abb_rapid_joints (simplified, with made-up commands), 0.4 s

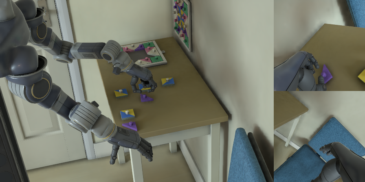R joints -36 36 91 133 -4 -112 -64, 342 -319 92, 0 0 -100, 100 0 0, 96, tips 15 -12 123, 21 106 124, 4 106 125, -13 107 122, -28 104 102. L joints 55 46 -90 107 26 -68 32, 491 130 32, 5 -1 -100, -96 27 -5, 12, tips 18 -28 107, 18 -66 108, 7 -43 74, -10 -40 66, -22 -39 60. Torso joints 528. Base. Camera 226 -1346 1001, 13 83 -54, 97 -21 -9
T_ROB_R: MoveAbsJ [-36.4,35.5,91.1,132.6,-3.9,-111.5,-63.6], v10, fine, tool0;
T_ROB_R: g_MoveTo 96.0;
T_ROB_R: Set_thumb [14.9,-12.0,123.1];
T_ROB_R: Set_index [21.1,105.6,124.2];
T_ROB_R: Set_middle [4.0,106.3,125.3];
T_ROB_R: Set_ring [-12.5,106.7,121.6];
T_ROB_R: Set_little [-28.1,104.4,102.2];
T_ROB_L: MoveAbsJ [55.5,45.6,-89.6,106.9,26.1,-67.9,32.4], v10, fine, tool0;
T_ROB_L: g_MoveTo 11.6;
T_ROB_L: Set_thumb [17.8,-28.0,106.7];
T_ROB_L: Set_index [17.5,-66.0,108.2];
T_ROB_L: Set_middle [6.6,-43.3,74.0];
T_ROB_L: Set_ring [-9.5,-40.0,65.7];
T_ROB_L: Set_little [-21.7,-39.3,59.6];
Set_torso [528.3];
Set_base [0.0,0.0,0.0];

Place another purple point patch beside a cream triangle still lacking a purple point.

T_ROB_L: MoveAbsJ [55.9,45.5,-89.8,106.9,26.2,-67.6,32.1], v10, fine, tool0;
T_ROB_L: Set_thumb [17.4,-28.4,106.9];
T_ROB_L: Set_middle [6.6,-43.3,74.1];
T_ROB_L: Set_ring [-9.5,-40.0,65.3];
T_ROB_L: Set_little [-21.4,-39.3,58.8];
